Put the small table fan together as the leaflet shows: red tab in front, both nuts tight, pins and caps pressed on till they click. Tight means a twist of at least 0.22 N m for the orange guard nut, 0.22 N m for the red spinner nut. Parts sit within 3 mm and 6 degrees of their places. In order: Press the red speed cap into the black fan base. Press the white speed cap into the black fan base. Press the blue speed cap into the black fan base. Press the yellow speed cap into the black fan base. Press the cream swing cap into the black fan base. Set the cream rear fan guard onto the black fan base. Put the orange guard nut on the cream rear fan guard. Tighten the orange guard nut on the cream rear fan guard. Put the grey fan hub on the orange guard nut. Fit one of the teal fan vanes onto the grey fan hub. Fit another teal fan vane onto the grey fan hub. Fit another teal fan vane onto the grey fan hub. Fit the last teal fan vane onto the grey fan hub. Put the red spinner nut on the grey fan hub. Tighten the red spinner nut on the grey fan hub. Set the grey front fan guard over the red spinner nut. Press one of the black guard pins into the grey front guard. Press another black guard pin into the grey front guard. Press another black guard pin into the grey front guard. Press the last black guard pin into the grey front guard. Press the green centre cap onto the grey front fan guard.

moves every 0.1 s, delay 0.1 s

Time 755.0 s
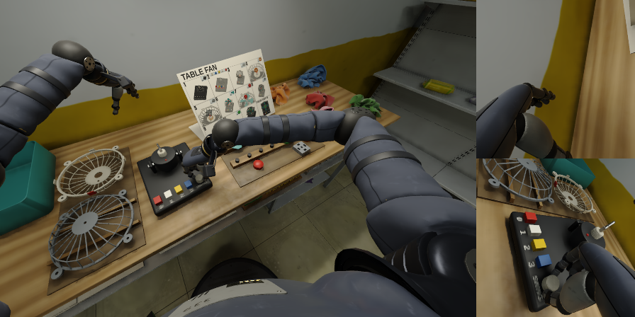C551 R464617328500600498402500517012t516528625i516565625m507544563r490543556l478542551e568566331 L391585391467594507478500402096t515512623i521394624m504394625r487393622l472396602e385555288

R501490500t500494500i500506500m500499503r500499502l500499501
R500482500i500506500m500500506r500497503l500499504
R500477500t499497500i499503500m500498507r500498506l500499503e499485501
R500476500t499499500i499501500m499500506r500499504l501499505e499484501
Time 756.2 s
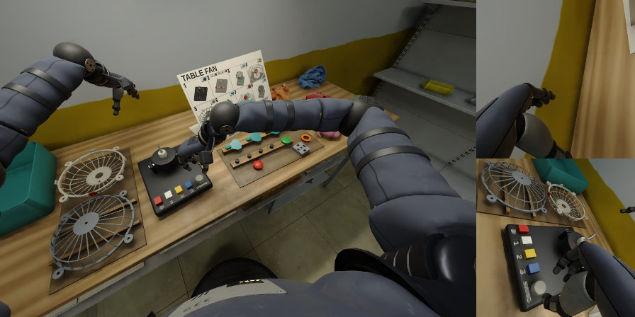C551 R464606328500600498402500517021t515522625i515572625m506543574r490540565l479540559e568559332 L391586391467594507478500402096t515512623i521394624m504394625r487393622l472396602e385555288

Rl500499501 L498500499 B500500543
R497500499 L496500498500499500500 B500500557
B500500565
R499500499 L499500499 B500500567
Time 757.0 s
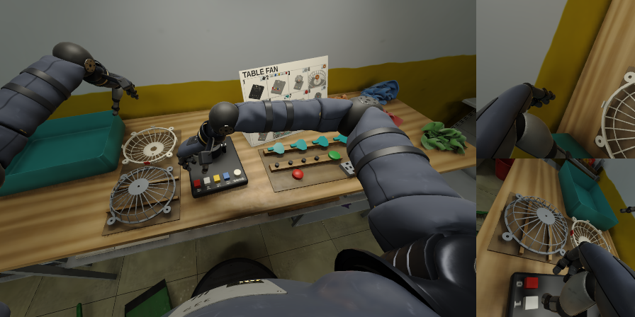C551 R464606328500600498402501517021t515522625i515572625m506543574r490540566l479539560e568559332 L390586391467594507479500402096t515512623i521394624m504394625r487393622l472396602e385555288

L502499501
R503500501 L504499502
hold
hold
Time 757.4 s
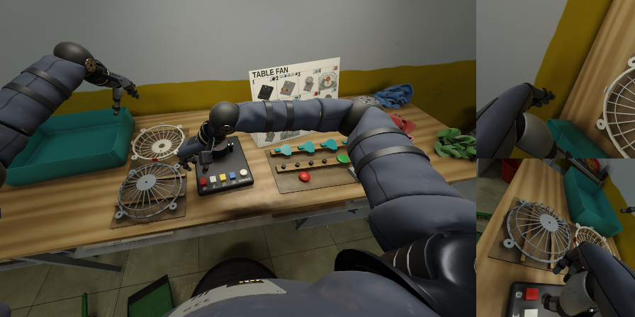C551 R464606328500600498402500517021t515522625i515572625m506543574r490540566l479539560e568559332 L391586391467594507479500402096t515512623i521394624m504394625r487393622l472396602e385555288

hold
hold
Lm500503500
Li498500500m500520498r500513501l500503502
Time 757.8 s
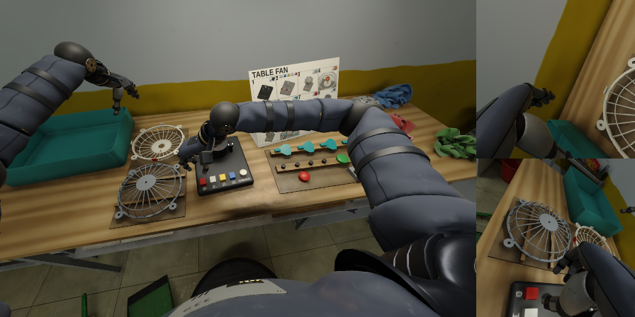C551 R464606328500600498402500517021t515522625i515572625m506543574r490540566l479539560e568559332 L391586391466594507479500402096t515512623i521394624m504394625r487393622l472396602e385555288

Li496500500m500547483r500540494l502524507
Li495500500m502556459r502562468l506556494
Li496500500m502541454r503552451l507562465
Lm502517466r502526452l505540454
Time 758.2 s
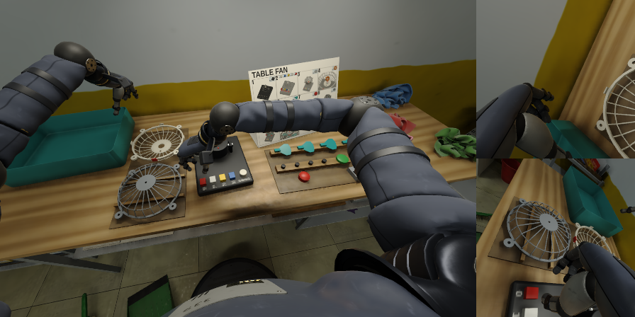C551 R464606328500600498402500517021t515522625i515572625m506543574r490540566l479539560e568559332 L391586391466594507479500402076t515512623i517394624m505448598r488447605l476437606e385555288

Lr501505473l502511463
Lr500500490l500500487
Rt500498500i500502500 Lt500499500i500505501r500500497l500499494
R497499504498508501500t500495500i500505500 L500509499499505498500t500490501i500515501m500500499
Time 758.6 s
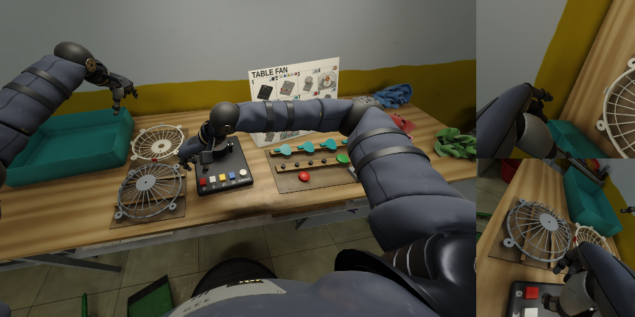C551 R464606328500600498402500517021t515522625i515572625m506543574r490540566l479539560e568559332 L391586391466594507479500402072t515512623i515395624m506456575r490460567l479462562e385555288

R492497510494518502500 L499523499499512495500t500488501i500516501
R487496516491528503500 L498534499498518492500t500485501i500514500
R484496520489535505500 L497539499497520491500t500487500i500513500
R484496521490538507500t500499500 L497537499496519492500t500487500i500511500
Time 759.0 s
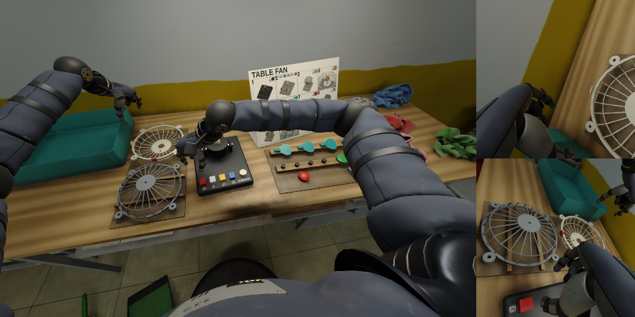C551 R460604333495599489411500546028t515517625i515577625m506543575r490540566l479539560e566560333 L391596391476597510461500408049t515498624i515413625m506456574r490460566l478461559e384560287

R484496520491539509500 L499532499496517494500t500487500i500506500
R485496519492539510500e484508501 L501520499498512496500t500495500i500504500
R485497519493539511500e482508501 L500509499t500497500
R484497518495539512500 Lt500502500i500501500
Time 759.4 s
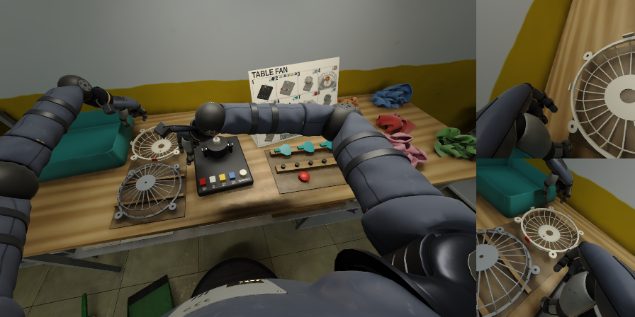C551 R453603341473595484450500587028t515517625i515577625m506543575r490540566l479539560e560564333 L391608390486599510442500418032t515486624i515422625m506456574r490460566l478461559e388566289

R483497517497539513500 L500499499500500500500t500490499i500511499m500500499r500500499l501500499
R483498517499539513500 L500499500t500497500i499500500m501500500r501500500l501500500
R483499516501539513500e462514495 Lt500498500m500500501r501500500
R482501516503540513500e457511493 Lm500500501r500500501
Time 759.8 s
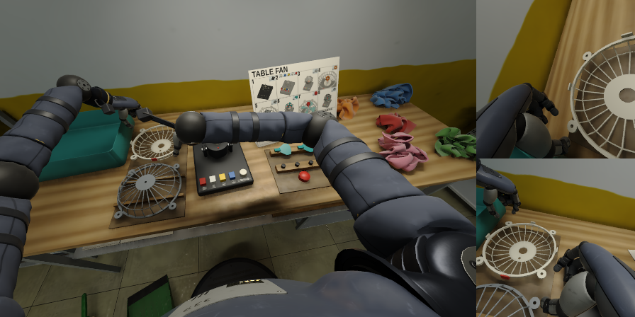C551 R445601350452587503505500600029t515516625i515577625m506543575r490540566l479539560e549569332 L390608390486599510442500418025t515481624i515427625m507456574r490460566l479461559e388566290

R482504515504540513500e452512489 Li500498500
R485513511504532510500
R490522507504520506500
R496520504503510503500
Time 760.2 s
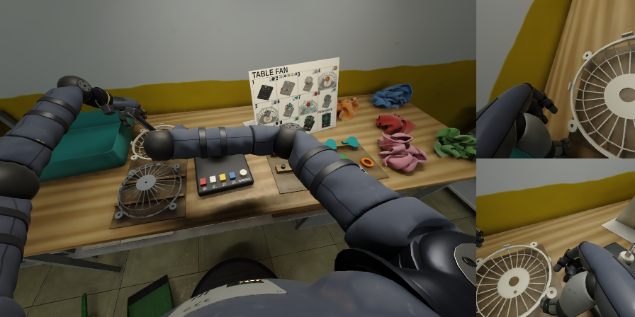C551 R438605357447578533553501585029t515516625i515577625m506543575r490540566l479539560e531575328 L391608391486599510442500418029t515483624i515423625m506456575r490460566l479461559e389566290

hold
hold
R500500499
hold
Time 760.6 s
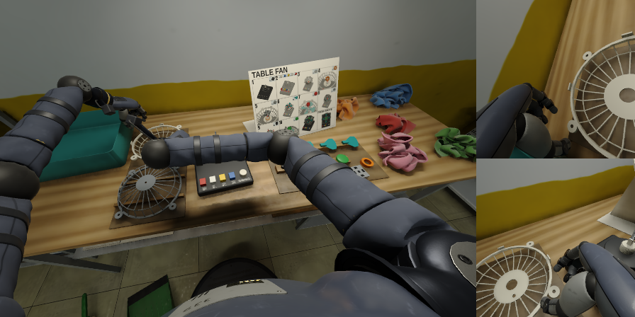C551 R437608357447576537558500582029t515516625i515577625m506543575r490540566l479539560e527578326 L390608391486598510442500418029t515483624i515423625m506456575r490460566l479461559e388566290

hold
R501508501t500501500 L502511500500499500500t500499500
R501516502t500507499i500494500m500500499l500500499 L502522500t500490499i501509499m500500498r500500499l500500499
R501519502499499499500t500503500i500497500m500501500l501500500 L502526500t500497500i500503500m500500499l500499500
R500517502t500507499i500494499m500500499l500500499e501504499 L500521501t501488498i501511498m500500499l500500499
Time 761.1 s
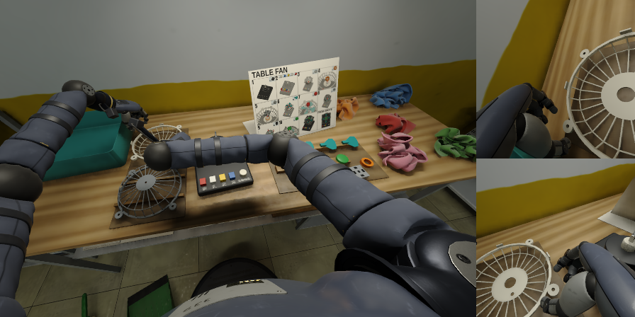C551 R438613358447577537557500582024t515520624i515574625m506543574r490540566l479539559e528581326 L391614391486599510443500418022t515479624i515427625m506456574r490460566l479461559e389570289

R500516500500500500500t500499500i500501500m500500501l501500500 L501512500t500503501i500498501m500500501l500500501
R500514499 Lr500500501
R500508499 Lt499506501
hold
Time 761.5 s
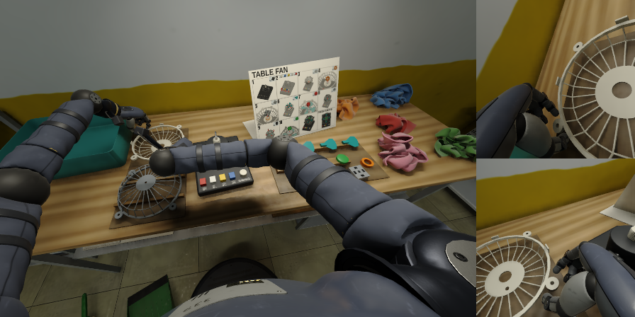C551 R438619358448577536557500582022t515521624i515574625m506543574r490540566l479539559e528583325 L391618391486599510443500418021t515478624i516428625m506457574r490460566l479461560e390571289

hold
Rt500508500i500493500 L500500500t500490500i499509500
Rt500511500i500489500 Lt500487500i500513500
Rt500511500i500489500 Lt500487500i500513500
Rt500510500i500489500 Lt500497499i500505499r500500499
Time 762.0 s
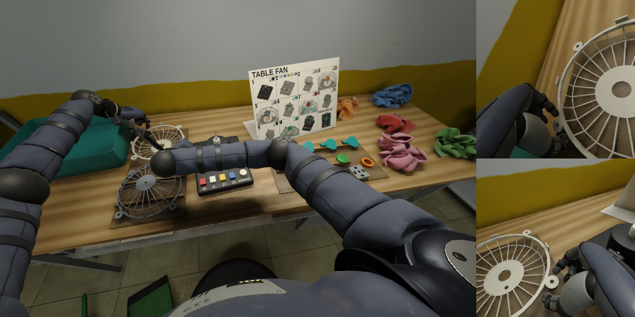C551 R438619358447577537557500582016t515526624i515569625m506543575r490540566l479539559e528583325 L391618391486599510443500418014t515473625i515433626m506457574r490460566l479461560e390571289

Rt500504499i500495499m500500499 Lt501489497i502512496m500500498r500500498l500500498
Rt501514495i502485495m500500497r500501498l500500498 Lt503478492i504522491m500500497r500500497l501500497
Rt502524490i504476489r500500497l500500497 Lt503472489i505526488r500500497
Rt503526489i505476489m500500497 Lt504472489m500500497r500500497l501499497
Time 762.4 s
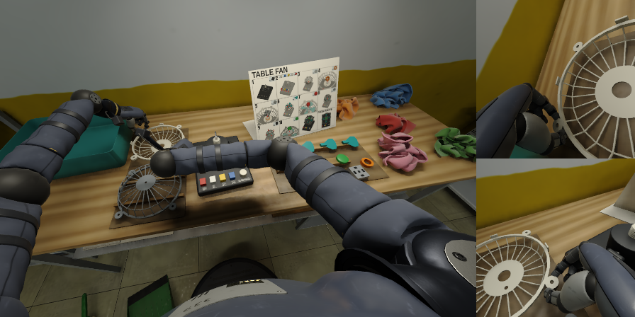C551 R438619358448577537557500582007t515531624i515563625m506543574r490540565l479539559e528583325 L391618391486599510443500418007t514470624i516439625m506456573r490460565l479461558e390571289

Rt502527489i505475489m500500497r500500497l501500497 Li505525489m500500497r500500497
Rm500500497r500500497 Lt505472489m500500497r500500497l500500498
Rt500525490i497474489m500500497l501501498 Lm500500497r500500497l500500498
Rm500500497r499500497l500500498 Lm500500497l500500498
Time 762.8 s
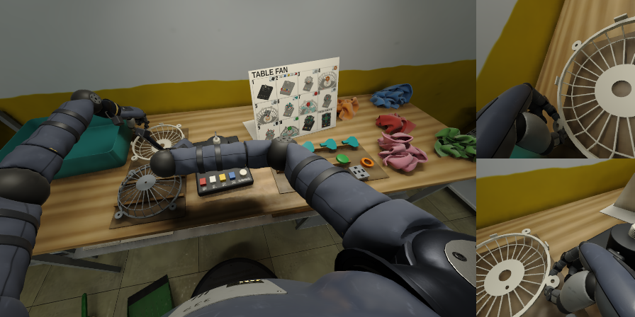C551 R437619358447577537557500582005t515533623i515562625m506544570r491540561l480539555e528583325 L392618391486599510443500418006t514469624i516440625m507456569r490460561l479460555e390571289

R501498499 L498497500m500500497r500499497l500499498
R501494499m500500497r500501497l500500498 L499494500
R501486500 L499486500m500500497l500499498
R501477500m500500497r500501498 L499476500t506472488r499499498
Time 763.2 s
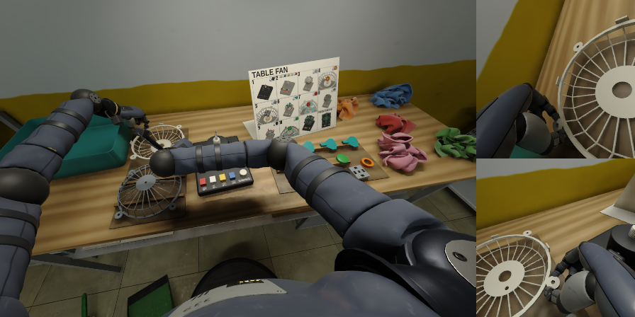C551 R437618358448577537557500582005t516532624i515562625m506544567r490540559l479539553e528583325 L391618390486599510443500418006t514469624i516440625m507456566r490459558l479460553e389571289

R503469501r499501499l500501499e502484506 L501467502e497482502
R506465502e505480508 L504464504m500499498l500499499
R511465508m500501498r500501499 L510465508500499500500t505472489r500498499
R519469514500499500500 L518468514
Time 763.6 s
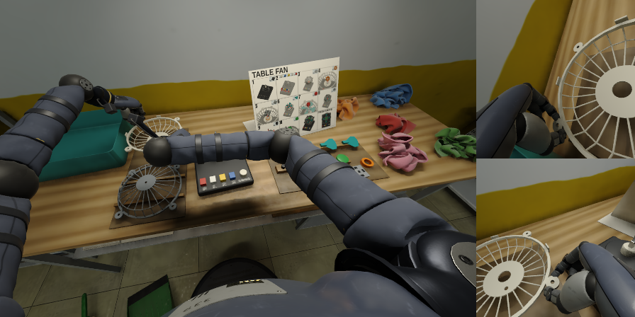C551 R439606359448577537557500582005t517532624i515562625m506544564r490541557l479540552e529577327 L392606391486599510443500418006t514469624i515439625m507456563r490459556l478459551e389565290

R529473517i505475489r500501499l500501499 L527472517500499500500
R537477516500498500500e537488510 L535476515500498501500
R538484504 L536482502
R535489485 L532489484501498500500
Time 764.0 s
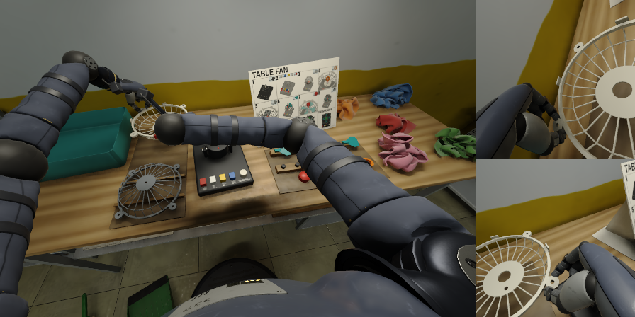C551 R449595365447577536556500583006t517532624i515562625m506545562r490542556l478541551e539571331 L403594397486599509444500417006t514469624i515440625m507455562r490457556l478458551e396558296

R528495472500499500500 L525495470
R521498469e517502500 L518499467
R515499476500499500500t500526490r500501500 L512500474500499500500
R508500489 L506501487
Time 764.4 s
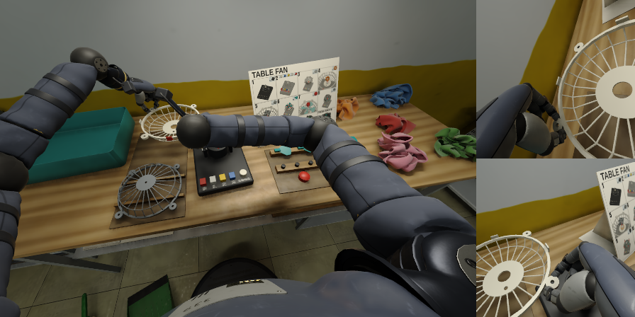C551 R463592355446576536555500584006t517532624i515562625m506545562r490542556l478542551e552572332 L416591386485598510445501416006t514469624i515440625m507455562r490457556l478458551e386561288

hold
Lt507472489
hold
R500498499 L499499500
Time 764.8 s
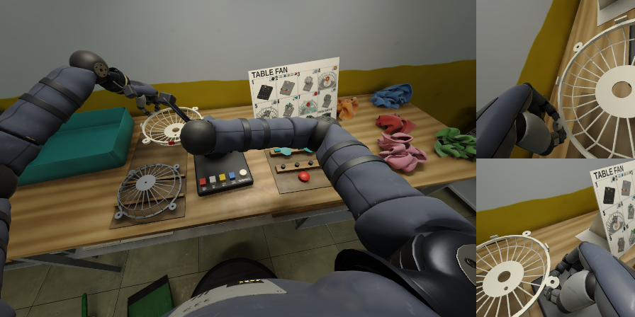C551 R464592354446577535555500584006t517532624i515562625m506545562r490543556l478542551e552572332 L416591384485598510446500416007t514469624i515440625m507455562r490457556l478458551e385561287

R501495499e500496500 L500496500e500493500
R501492499e501491500 L500491500e499488500
R500487499e501487500 L500487500e500485500
R500483499t499526490i505474489e500483500 L499484499e500483500
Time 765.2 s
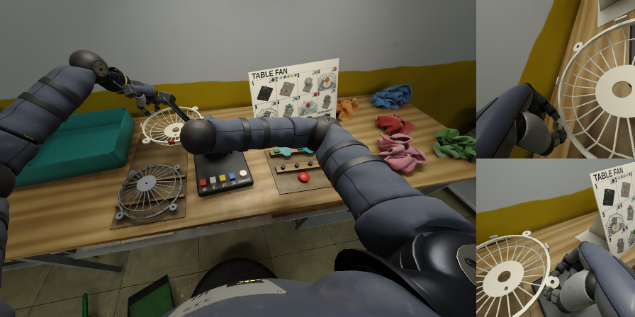C551 R464592354446577535555500584006t516532624i515562625m506545562r490543556l478542551e552571332 L416591384485598510446500416007t515469624i516440625m507455562r490457556l478458551e385559287

R500479499e500479500 L499480500e500480500
R501476499e500477500 L500476500e500477500
R501472499e500475501 L500472500e501475501
R501474500e500477501 L500474500e501477501
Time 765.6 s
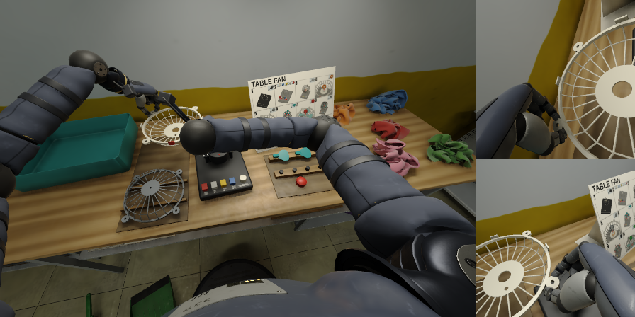C551 R464591354446577535555500584006t516532624i515562625m506545562r490543556l478542551e552570332 L416590384485598510446500416007t515469624i516440625m507455562r490457556l478458551e385558287

R500479499e500481500 L499480500e500481501
R500481499e500481500 L499481500e500481500
R500481499e501481500 L499481500e500481500
R500479499e501480500 L500479500e500480500
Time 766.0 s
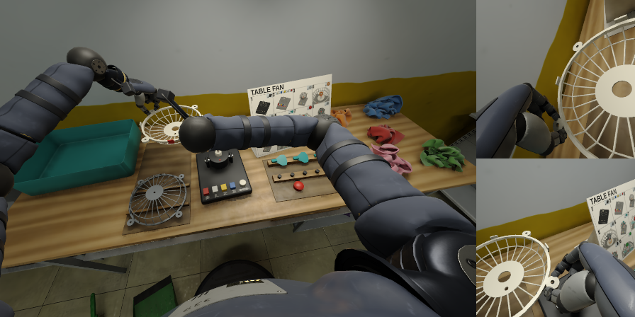C551 R464590354446577535555500584006t516532624i515562625m506545562r490543556l478542551e551571332 L416589384485598510446500416007t515469624i516440625m507455562r490457556l478458551e385559287

R501478499e501479500 L500478500e501479501
R500479499e501479500 L500478500e500478500
R500479500e501479500 L500479500e500478500
R500479500e501479500 L499479500e500479500
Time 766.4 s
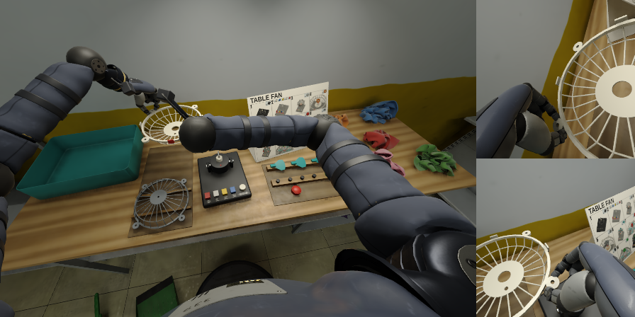C551 R464590354446577535555500584006t516532624i515562625m506545562r490543556l478542551e551570332 L416589384485598510446500416007t515469624i516440625m507455562r490457556l478458551e385558287

R500478499e501478500 L500478500e501479501
R501477499e500477500 L500478500e501477501
R501476499e501477500 L500477500e500476501
R500477499e501477500 L500477500e500477500
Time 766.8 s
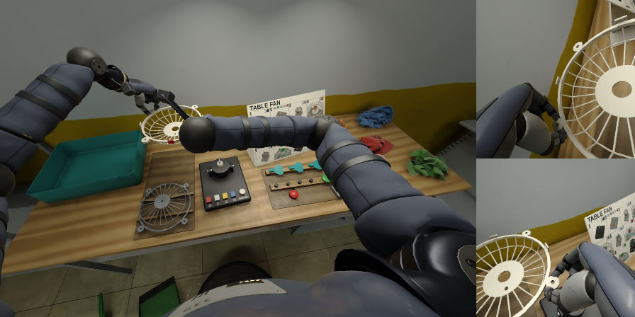C551 R464590354446577535555500584006t516532624i515562625m506545562r490543556l478542551e552571332 L416589384485598510446500416007t515469624i516440625m507455562r490457556l478458551e385559287

R500477499e500478500 L500477500i505524490e500477500
R500478500e501478500 L500478500e500478501
R500478500e501479500 L499478500e501479501
R501478499e501478500 L500478500e501478501
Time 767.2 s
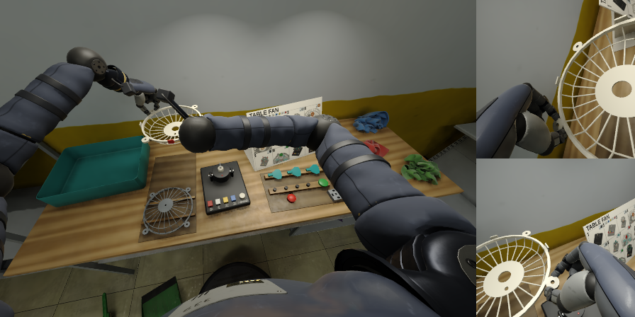C551 R464590354446577535555500584006t516532624i515562625m506545562r490543556l478542551e551571332 L416589384485598510446500416007t515469624i515439625m507455562r490457556l478458551e385559287

R501478499e501478500 L500478500e500477500
R501478499e501478500 L500478500e500477500
R500477499e500477500 L500477500e500477501
R500477499e500477500 L500477500e501478501
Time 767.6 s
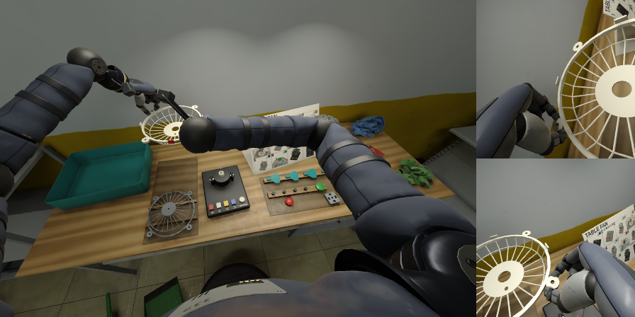C551 R464590354446577535555500584006t516532624i515562625m506545562r490543556l478542551e552572332 L416589384485598510446500416007t515469624i515439625m507455562r490457556l478458551e385559287

R500479500e501478500 L500479500e500478500
R501482500e502480500 L500482500e500479500
R501486499e502483500 L500485500e500483500
R500490499e501489500 L500490500e500489500
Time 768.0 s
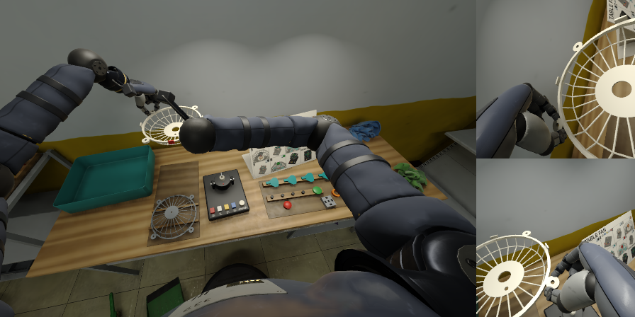C551 R464591354446577535555500584006t516532624i515562625m506545562r490543556l478542551e552571332 L416590384485598510446500416007t515469624i515439625m507455562r490457556l478458551e385559287

R500494499 L499495500
Rt499526489
R500499500
hold
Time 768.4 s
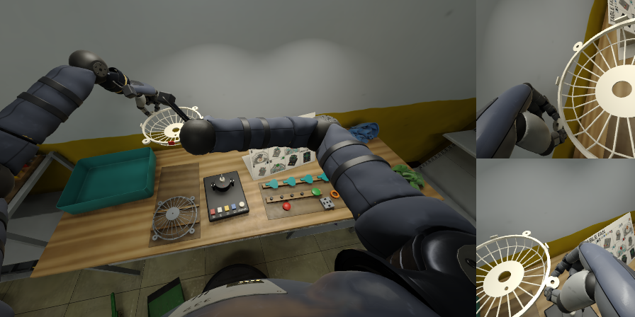C551 R464591354446577535555500584006t516532624i515562625m506545562r490543556l478542551e552572332 L416591384485598510445500416007t515469624i516439625m507455562r490457556l478458551e385560287

hold
R503501499 L502501500
R509512501 L508512502
R517524504500499500500 L516525504500499500500
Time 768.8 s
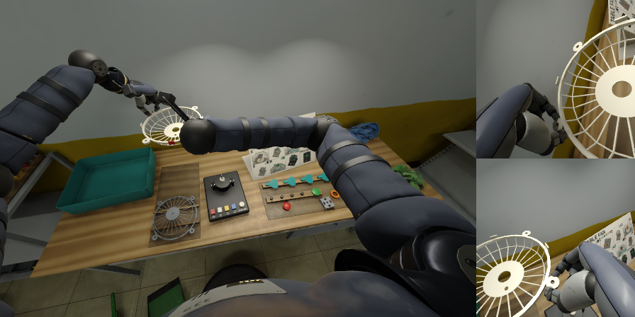C551 R464592354446577535555500584006t516532624i515562625m506545562r490543556l478542551e552572332 L416591384485598510446500416007t515469624i516439625m507455562r490457556l478458551e385560287

R523534507e530513494 L522534506
R527538508499499500500 L525537507500499500500
R528540506499498500500 L526539506
R527540505 L526539504500498500500
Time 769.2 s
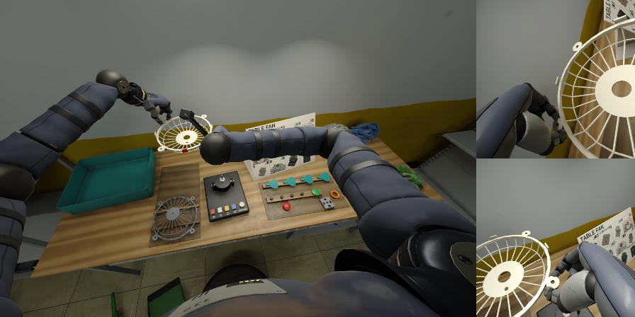C551 R474607357446577534554500584006t515532624i515562625m506545562r490543556l478542551e566580328 L426607387485598509446500416007t515469624i516439625m507455562r490457556l478458551e390568290

R527539502e532514487 L525538502t507471488
R527539499500499500500e530511487 L525538499
R527539495500498500500e530511485 L526538494500499500500
R528538490e529512483 L527537489
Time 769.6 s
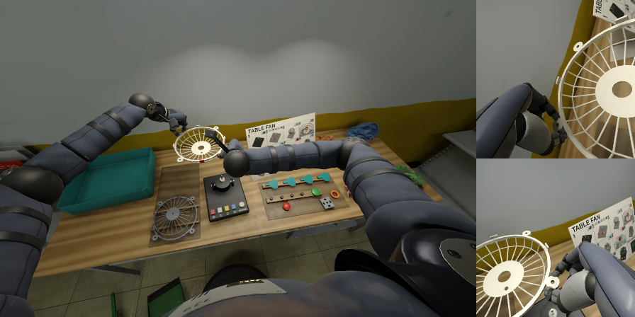C551 R485624358446577534553500585006t515532624i515562625m506545562r490543556l478542551e579586322 L437623387485599509448500415007t515469624i516439625m507455562r490457556l478458551e395576292

R529536485e528511482 L527534484501498500500
R528534482500498500500e526510482 L526533480
R527533480e525509481 L525533479
R525532481e522509482 L523533480500499500500
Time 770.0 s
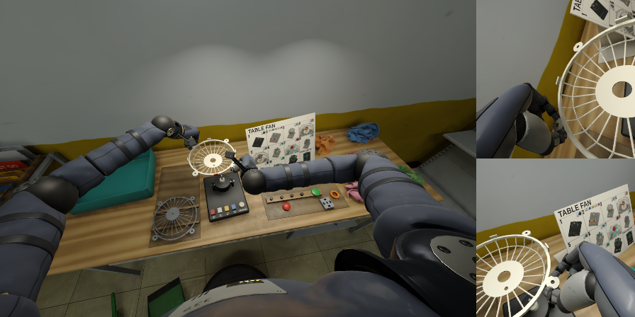C551 R495638352445577533552500586006t515532624i515562625m506545562r490543556l478542551e587589317 L446637381485598509449500414007t515469624i516439625m507455562r490457556l478458551e396582291

R517530486500499500500e514509486 L517530486
R509526492e506508491 L509526492
R503516497 L503515497
L500505500
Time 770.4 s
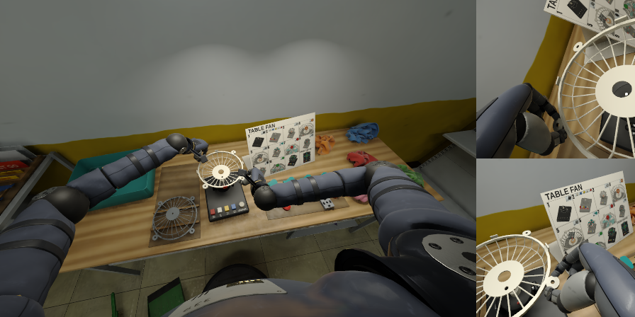C551 R503650347445577532551500586006t515532624i515562625m506545562r490543556l478542551e593593311 L454649375485598509449500414007t515469624i516439625m507455562r490457556l478458551e398589289

hold
L500499500500499500500
hold
hold
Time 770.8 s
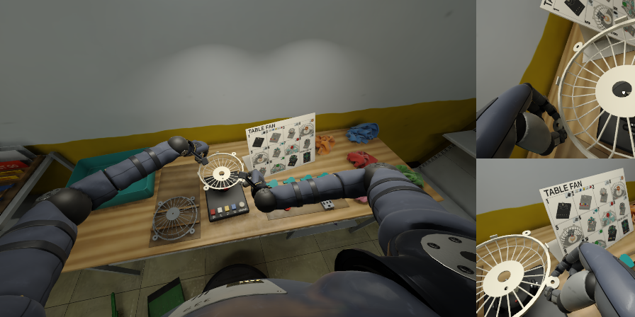C551 R503652347445577532551500586006t515532624i515562625m506545562r490543556l478542551e593594310 L454651375485598509450500414007t515469624i516439625m507455562r490457556l478458551e399590289

hold
hold
hold
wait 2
R499507498501500500500 L499508500501500500500
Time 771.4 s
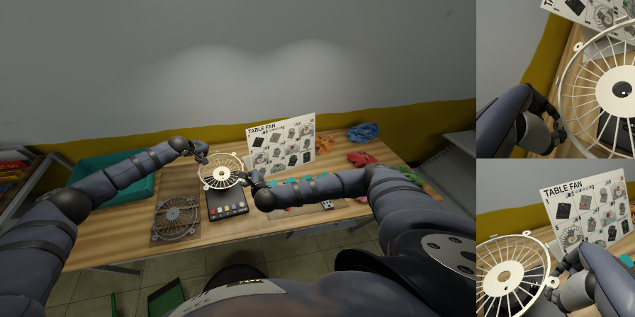C551 R503652347445577532551500586006t515532624i515562625m506545562r490543556l478542551e593594311 L454651375485598509450500414007t515469624i516439625m507455562r490457556l478458551e399590289

R498516498502500500500 L499516499502500499500
R498519498 L499519499
R499517499e499514490 L500516500
R500515499 L501515500500500500500
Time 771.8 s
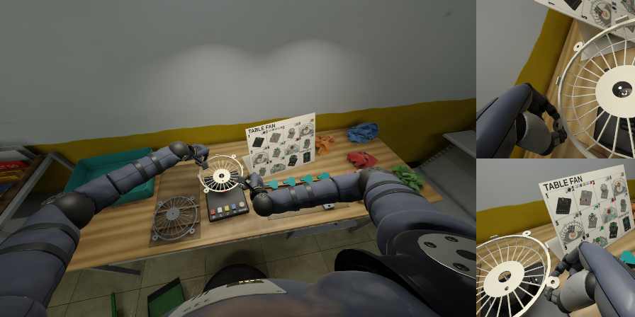C551 R503658346445576534551498586006t515532624i515562625m506545562r490543556l478542551e592597309 L454657375486598510450502414007t515469624i516439625m507455562r490457556l478458551e400592288

R501514499 L501513500
R500511500 L500511500
R500510500 L499509500
R500506499 L499507500
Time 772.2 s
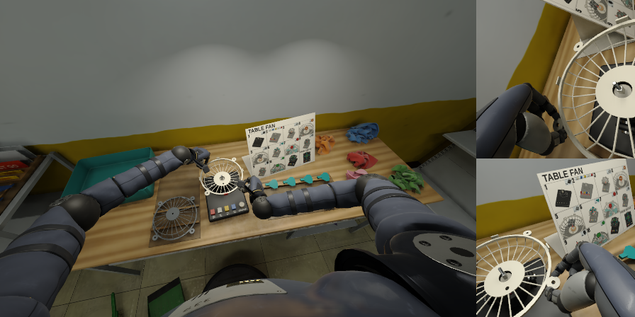C551 R502664346445576534551499586006t514533624i515562625m506545562r490543556l478542551e591601306 L454662375486598510449502414007t515469624i516439625m507455562r490457556l478458551e402595287

R500504499 L500505500
R501503499 L500503500
R501503499e501504496 L500502500
Re501504496
